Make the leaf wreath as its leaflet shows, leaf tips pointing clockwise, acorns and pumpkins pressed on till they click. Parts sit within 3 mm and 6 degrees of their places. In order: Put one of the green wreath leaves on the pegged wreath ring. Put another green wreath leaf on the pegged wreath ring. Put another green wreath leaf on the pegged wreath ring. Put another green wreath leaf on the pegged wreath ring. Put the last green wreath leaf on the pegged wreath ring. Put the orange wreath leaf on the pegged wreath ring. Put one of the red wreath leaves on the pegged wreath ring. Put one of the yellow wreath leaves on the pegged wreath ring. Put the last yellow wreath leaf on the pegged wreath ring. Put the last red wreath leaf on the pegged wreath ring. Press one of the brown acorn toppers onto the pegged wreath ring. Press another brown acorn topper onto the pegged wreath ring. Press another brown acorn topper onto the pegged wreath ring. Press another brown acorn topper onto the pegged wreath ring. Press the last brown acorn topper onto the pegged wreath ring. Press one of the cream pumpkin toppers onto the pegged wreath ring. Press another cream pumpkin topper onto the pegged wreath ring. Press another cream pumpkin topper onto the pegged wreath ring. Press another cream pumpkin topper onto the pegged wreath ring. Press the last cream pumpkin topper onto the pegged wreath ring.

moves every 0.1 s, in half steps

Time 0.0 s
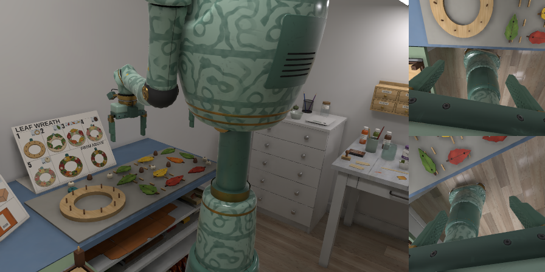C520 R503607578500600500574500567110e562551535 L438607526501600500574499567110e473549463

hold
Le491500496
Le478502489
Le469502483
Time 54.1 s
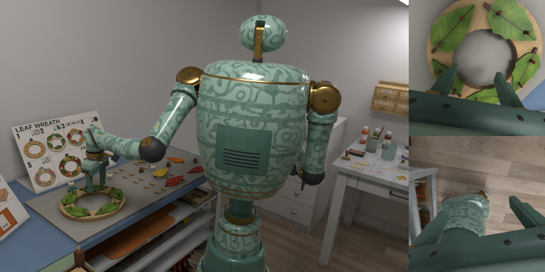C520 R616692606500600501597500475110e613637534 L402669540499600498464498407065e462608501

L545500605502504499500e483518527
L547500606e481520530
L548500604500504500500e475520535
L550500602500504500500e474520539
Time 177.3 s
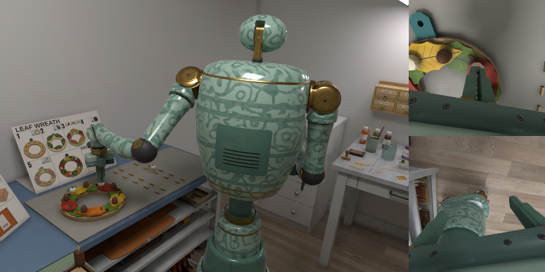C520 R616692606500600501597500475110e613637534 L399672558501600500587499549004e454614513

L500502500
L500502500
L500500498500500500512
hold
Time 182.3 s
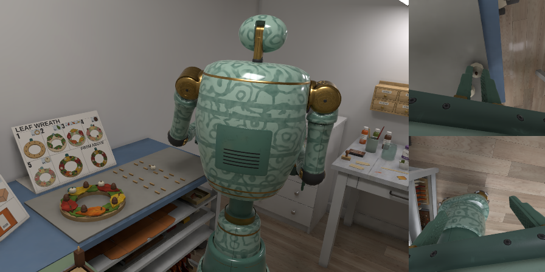C520 R616692606500600501597500475110e613637534 L511680656500600500588500548016e477628592

L500500498500500500493
hold
L500502500500500500497
hold
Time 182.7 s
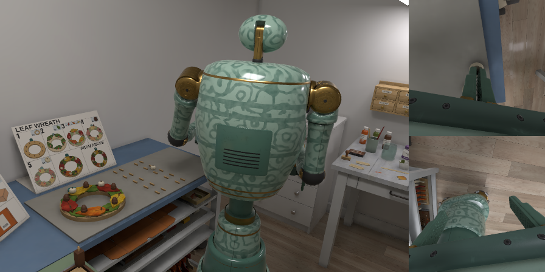C520 R616692606500600501597500475110e613637534 L511680656500600500588500548004e477628592

L500502500
L500502500500500500497
hold
hold
L500480500
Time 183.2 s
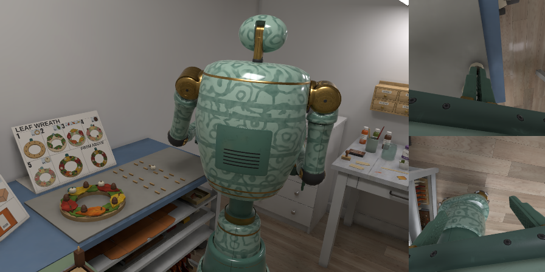C520 R616692606500600501597500475110e613637534 L511680656500600500588500548004e477628592

L494454499
L472432496
L443428491
L415440486
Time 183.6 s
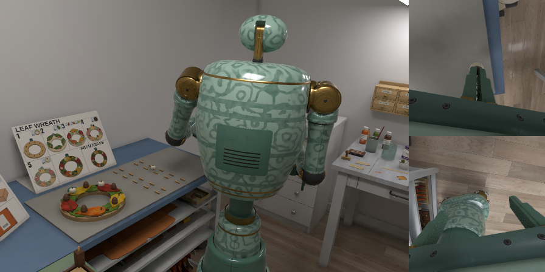C520 R616692606500600501597500475110e613637534 L505668655501600500588499547004e473627591

L396462480
L387480474
L386492469e428488454
L389496464e436488448
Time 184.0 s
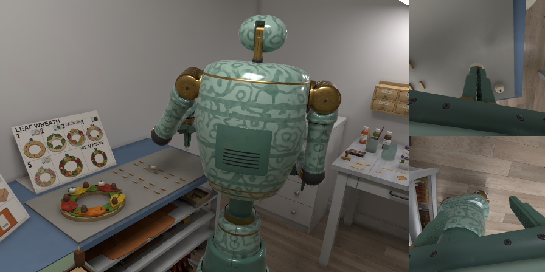C520 R616692606500600501597500475110e613637534 L483662650501600500588499548004e458625584

L390498460e439488443
L392498454e443486437
L395500447e450486433
L401500440e457486428
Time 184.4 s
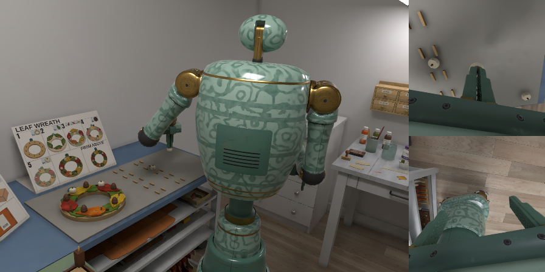C520 R616692606500600501597500475110e613637534 L461662641501600500588499548004e446622571

L404500434e466488426
L410500428e475488422
L416500421e485490416
L424502412e493492414
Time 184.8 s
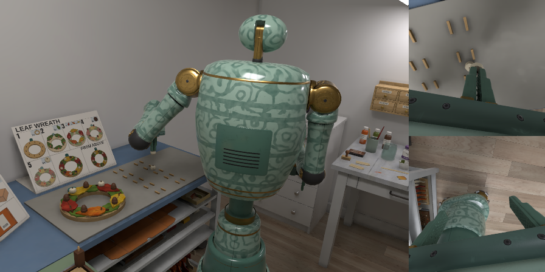C520 R616692606500600501597500475110e613637534 L442662626501600500588499548004e441620555

L432502406e502492412
L439502400e511492410
L447500395e521492410
L456502391e529492410
